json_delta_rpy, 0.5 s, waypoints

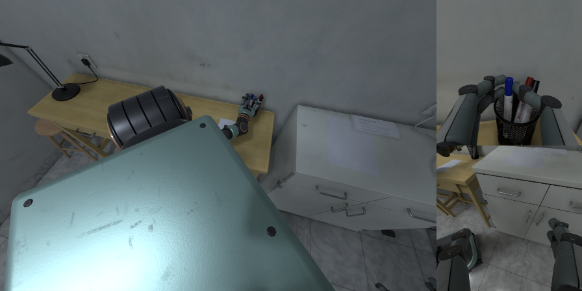R 496 -329 147, 37 70 -61, 90 -44 4, 126, tips 0 -75 146, 12 74 147, -12 74 147. L 582 545 124, 79 61 2, 61 -79 -2, 8, tips 0 12 145, 12 -12 146, -12 -13 146. Camera 82 55 741, 25 44 -86, 87 -50 0

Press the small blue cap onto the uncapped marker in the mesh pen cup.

{"right": {"position": {"x": 1.5, "y": 1.3, "z": -0.3}, "rotation": {"roll": -0.1, "pitch": 0.0, "yaw": 0.0}}, "left": {"position": {"x": -1.4, "y": -0.3, "z": -0.5}, "rotation": {"roll": -0.7, "pitch": 1.0, "yaw": -0.1}, "grip": 0.00, "thumb": {"thumb_x": 0.0, "thumb_y": -22.8, "thumb_z": -11.8}, "index": {"index_x": 0.0, "index_y": 17.6, "index_z": -7.9}, "middle": {"middle_x": 0.0, "middle_y": 18.8, "middle_z": -8.9}}}
